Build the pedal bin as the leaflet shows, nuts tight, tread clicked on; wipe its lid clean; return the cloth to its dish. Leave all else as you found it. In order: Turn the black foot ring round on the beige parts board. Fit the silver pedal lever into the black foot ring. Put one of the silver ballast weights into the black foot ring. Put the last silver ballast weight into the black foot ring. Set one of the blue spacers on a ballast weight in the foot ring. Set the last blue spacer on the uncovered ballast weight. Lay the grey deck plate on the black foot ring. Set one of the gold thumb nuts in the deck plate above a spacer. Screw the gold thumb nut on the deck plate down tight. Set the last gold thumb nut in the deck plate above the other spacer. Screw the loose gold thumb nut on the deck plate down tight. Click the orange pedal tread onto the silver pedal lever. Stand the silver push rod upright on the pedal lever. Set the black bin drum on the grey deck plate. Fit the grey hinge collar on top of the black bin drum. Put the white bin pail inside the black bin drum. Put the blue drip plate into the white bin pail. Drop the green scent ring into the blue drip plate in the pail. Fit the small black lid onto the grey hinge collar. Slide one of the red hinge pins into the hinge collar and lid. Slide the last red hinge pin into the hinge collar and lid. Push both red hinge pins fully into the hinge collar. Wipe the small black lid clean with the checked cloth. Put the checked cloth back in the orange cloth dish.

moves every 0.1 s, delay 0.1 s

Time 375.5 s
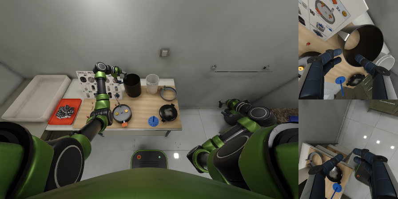C558 R625651324515594531545522413024t500479645i512520646m488520646e568655252 L441666404523596518575471559032t500525645i512476646m488476646e433635301 E500558

L501527497500497501500
L501530497
L500530499
L500531499500499500500
L499531499
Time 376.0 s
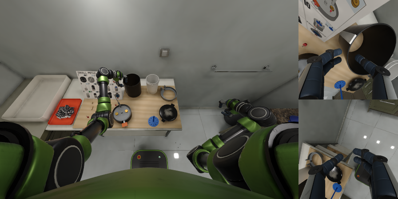C558 R625651324515594531545522413024t500479645i512520646m488520646e568655252 L441677404522596518574472561032t500525645i512476646m488476646e433637298 E500558

L499531498
L499531498
L500530498
L500530499
L500527499
